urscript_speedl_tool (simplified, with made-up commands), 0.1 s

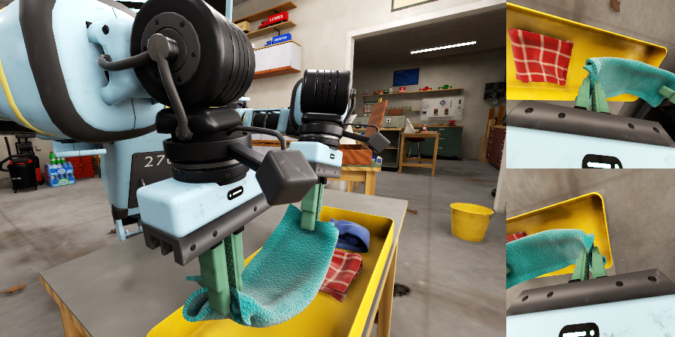R -29 159 207, 5 100 7, -60 9 -80, 7. L 88 155 365, -13 98 -18, -59 -22 -78, 6. Base. Camera 302, 0 18 98, 100 2 0

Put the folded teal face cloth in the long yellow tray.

right: speedl(in_tool([-0.015, 0.004, 0.109, -0.16, 0.03, 0.01]), a=5)
right: rq_move(243)
left: speedl(in_tool([-0.009, -0.032, 0.104, 0.00, 0.00, 0.00]), a=5)
left: rq_move(245)
set_base([0.000, 0.000, 0.00])
